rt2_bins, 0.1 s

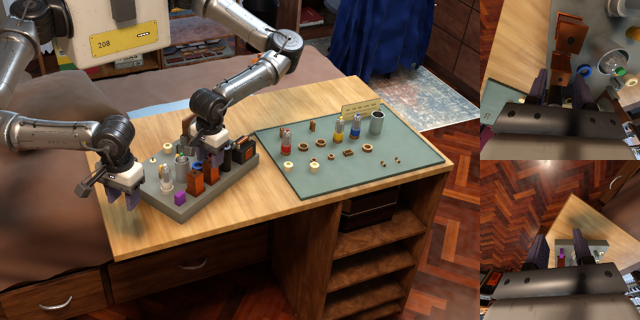R 579 -236 979, 0 0 -100, -87 -49 0, 42. L 475 54 905, -1 2 -100, -95 -31 1, 42. Base. Camera 1488 -525 1829, -65 43 -62, 55 84 1

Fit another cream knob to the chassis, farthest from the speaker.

0 128 128 128 128 128 128 140 130 137 138 128 128 135 149 128 128 128
